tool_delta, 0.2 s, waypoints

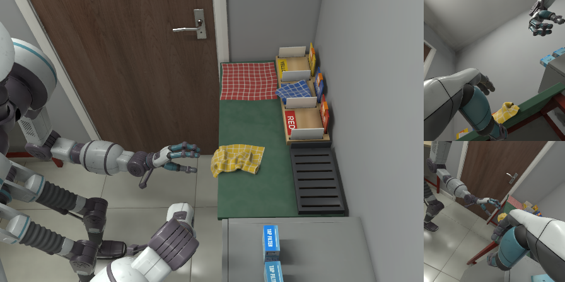R -153 935 414, 1 100 0, 4 0 100, 36, tips 21 30 153, 30 86 154, 6 86 155. L -157 1114 790, 97 20 -12, -20 98 3, 96, tips 21 1 153, 30 -116 154, 6 -116 154. Base. Camera 1125, -6 78 62, 100 8 0

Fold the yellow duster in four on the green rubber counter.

R500500500500500500501t500500500i500500500 L500500501500500500499t500500500i500500500m500500500 B500500500
